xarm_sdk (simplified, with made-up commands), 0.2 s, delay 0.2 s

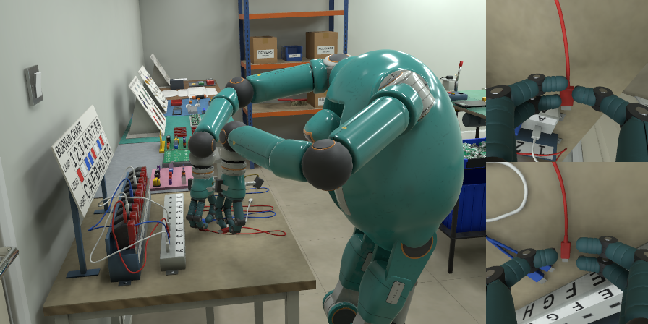R 489 9 18, 3 0 -100, 54 84 1, 19, tips 0 -18 130, 12 17 131, -12 17 131. L 433 194 79, 11 4 -99, -32 95 0, 7, tips 0 14 129, 12 -7 130, -12 -13 131. Base. Camera 513 1313 587, -10 -95 -29, -99 12 -4
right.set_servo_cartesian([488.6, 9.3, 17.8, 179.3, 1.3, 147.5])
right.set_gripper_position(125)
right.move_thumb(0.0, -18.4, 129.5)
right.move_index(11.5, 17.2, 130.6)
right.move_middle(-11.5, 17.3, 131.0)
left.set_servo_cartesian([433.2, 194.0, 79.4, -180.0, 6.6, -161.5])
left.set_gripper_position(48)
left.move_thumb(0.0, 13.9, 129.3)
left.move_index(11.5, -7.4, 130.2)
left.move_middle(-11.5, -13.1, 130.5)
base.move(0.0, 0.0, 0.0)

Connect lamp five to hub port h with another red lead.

right.set_servo_cartesian([486.2, 6.5, -1.3, 179.3, 1.3, 142.4])
right.set_gripper_position(126)
right.move_thumb(0.0, -18.1, 129.6)
right.move_index(11.5, 16.9, 131.0)
right.move_middle(-11.5, 16.7, 130.8)
left.set_servo_cartesian([433.7, 194.1, 80.2, -180.0, 6.6, -161.5])
left.set_gripper_position(0)
left.move_thumb(0.0, 0.6, 120.9)
left.move_index(11.5, 3.1, 123.7)
left.move_middle(-11.5, -1.9, 124.4)
base.move(0.1, 0.0, 0.0)
